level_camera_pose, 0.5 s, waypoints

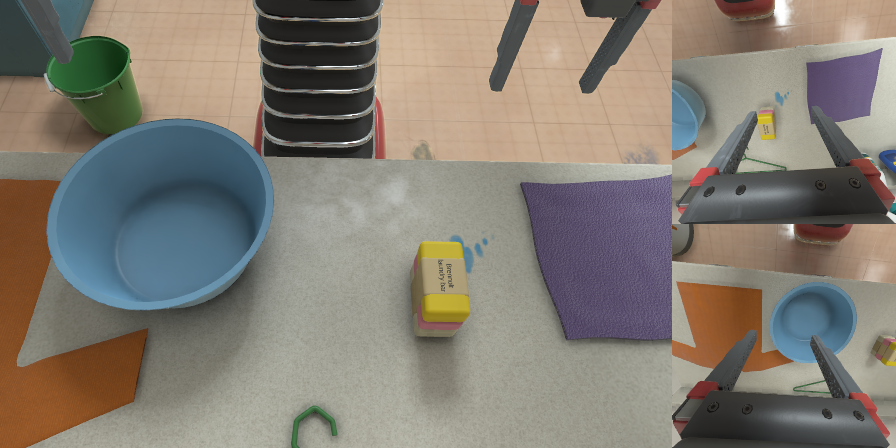R -297 322 366, 0 100 -2, 100 0 -1, 80. L 213 347 360, 0 100 -2, 100 0 -1, 80. Camera 1497, 2 87 49, 100 -2 0
R426581341500600498600500499080 L553587340500600498600500499080

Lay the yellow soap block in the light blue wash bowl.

R420584335498598480600501493080 L546600331500598478600500499080
